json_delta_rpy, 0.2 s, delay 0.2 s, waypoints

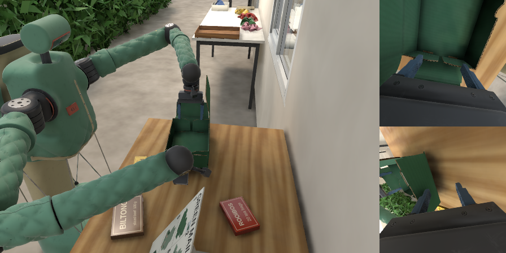R 718 -304 79, -6 64 -77, 7 -76 -64, 62. L 679 78 88, 2 -18 -98, -100 -10 0, 94. Base. Camera 869 -1055 753, -14 83 -53, 99 17 0

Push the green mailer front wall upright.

{"right": {"position": {"x": 1.6, "y": 8.4, "z": -0.5}}, "left": {"position": {"x": -0.1, "y": -0.3, "z": -5.1}, "rotation": {"roll": 0.1, "pitch": 0.0, "yaw": 0.4}, "grip": 0.86}}
